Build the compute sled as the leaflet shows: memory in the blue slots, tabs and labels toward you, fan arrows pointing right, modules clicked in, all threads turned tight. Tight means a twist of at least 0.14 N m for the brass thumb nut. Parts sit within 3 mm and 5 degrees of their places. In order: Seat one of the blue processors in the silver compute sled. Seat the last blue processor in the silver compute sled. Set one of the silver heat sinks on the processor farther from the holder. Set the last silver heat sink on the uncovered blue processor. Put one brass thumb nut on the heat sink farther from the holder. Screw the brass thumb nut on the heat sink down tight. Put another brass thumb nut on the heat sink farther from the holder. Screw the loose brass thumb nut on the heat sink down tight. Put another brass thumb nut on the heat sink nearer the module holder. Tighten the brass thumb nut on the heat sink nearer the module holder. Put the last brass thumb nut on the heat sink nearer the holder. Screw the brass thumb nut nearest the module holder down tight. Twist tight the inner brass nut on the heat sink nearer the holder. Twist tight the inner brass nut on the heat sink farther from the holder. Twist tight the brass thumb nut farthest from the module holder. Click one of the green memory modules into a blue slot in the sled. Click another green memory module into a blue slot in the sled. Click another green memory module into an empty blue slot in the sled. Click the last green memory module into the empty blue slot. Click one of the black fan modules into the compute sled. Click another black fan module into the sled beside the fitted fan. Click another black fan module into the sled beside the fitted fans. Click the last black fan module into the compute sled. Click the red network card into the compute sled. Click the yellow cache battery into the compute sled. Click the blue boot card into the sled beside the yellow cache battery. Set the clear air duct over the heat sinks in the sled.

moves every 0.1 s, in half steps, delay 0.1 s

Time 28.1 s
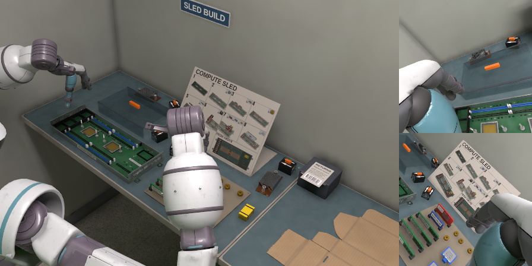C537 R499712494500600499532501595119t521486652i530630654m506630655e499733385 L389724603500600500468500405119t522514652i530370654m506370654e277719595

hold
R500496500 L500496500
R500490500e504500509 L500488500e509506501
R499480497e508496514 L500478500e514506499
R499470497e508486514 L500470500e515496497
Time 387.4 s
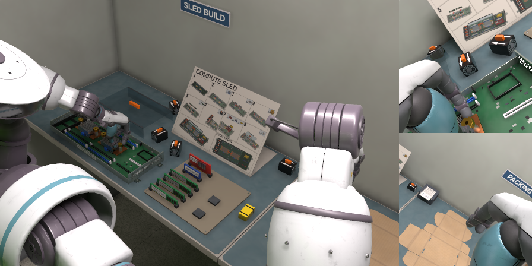C537 R565651402500600499567501574119t521486652i530630654m506630655e527677306 L427768586500600500433500426005t519459654i527424655m509444591e304666563

Lt496503500i502496500
Lt496504500i502495500
Lt499504500i501496500
Lt503503500i498497500
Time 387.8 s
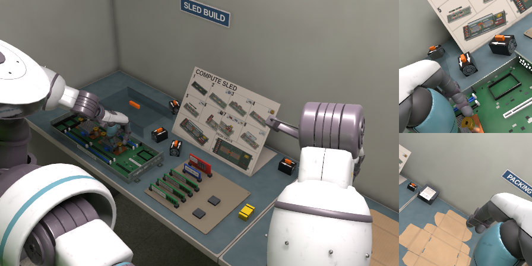C537 R565651402500600499567501574119t521486652i530630654m506630655e527677306 L427768586500600500433500426009t515462654i530421655m509444591e304666563

Lt506502500i495498500
Lt506502500i494499500
Lt505499499i496501499
Lt503493499i499507499
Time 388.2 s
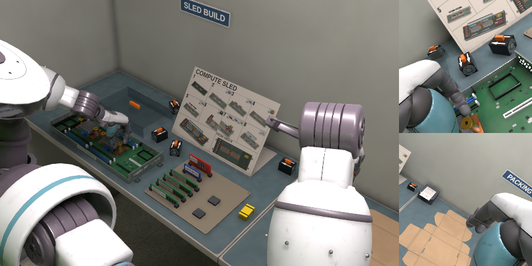C537 R565651402500600499567501574119t521486652i530630654m506630655e527677306 L427768586500600500433500426013t520465654i526418655m509444591e304666563

Lt502488498i500512498
Lt501487498i501513498
Lt498489498i501511498
hold
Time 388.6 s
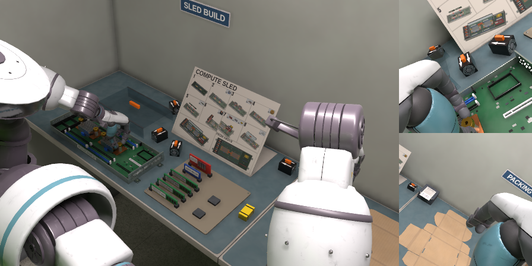C537 R565651402500600499567501574119t521486652i530630654m506630655e527677306 L427768586500600500433500426006t522460653i524424655m509444591e304666563

Lt499489497i502510497
Lt499489497
Li503510497
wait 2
Lt498489497
hold
Lt498502500i501497500
Lt498505500i502494500
hold
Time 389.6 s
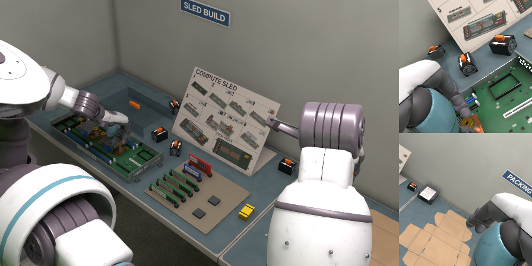C537 R565651402500600499567501574119t521486652i530630654m506630655e527677306 L427768586500600500433500426006t520460654i526424655m509444591e304666563

Lt500503500i499496500
Lt502502500i497499500
Lt504501500
Lt503500500i498501500
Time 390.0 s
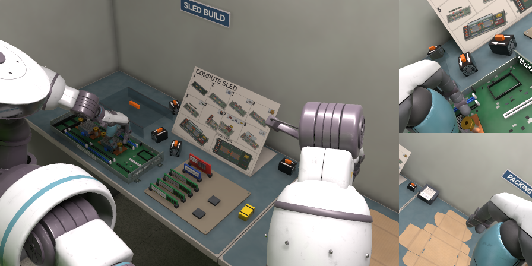C537 R565651402500600499567501574119t521486652i530630654m506630655e527677306 L427768586499600500433500426013t519465654i526418655m509444591e304666563

Lt502495499i499505499
Lt501490498i500510498
Lt502486498i501513498
Lt499488498i502511498
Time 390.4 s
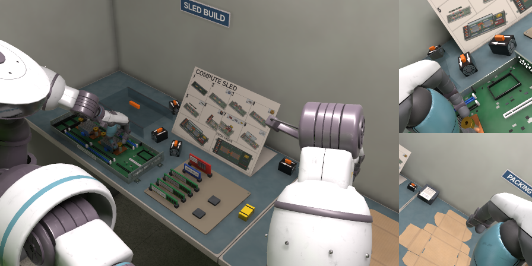C537 R565651402500600499567501574119t521486652i530630654m506630655e527677306 L427768586500600500433500426008t522461653i524423654m509444591e304666563

hold
Lt499489497
Li501510497
hold
hold
Lt499489497i502510497
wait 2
Lt502491498i501508498
Lt501497499i501502499
Lt499504500i500495500
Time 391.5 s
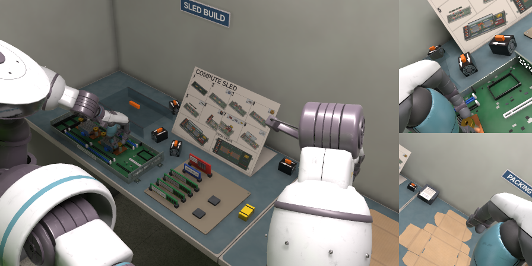C537 R565651402500600499567501574119t521486652i530630654m506630655e527677306 L427768586500600500433500426006t521460654i525424655m509444591e304666563

Lt499505500i501494500
Li500496500
Lt501502500i499498500
hold
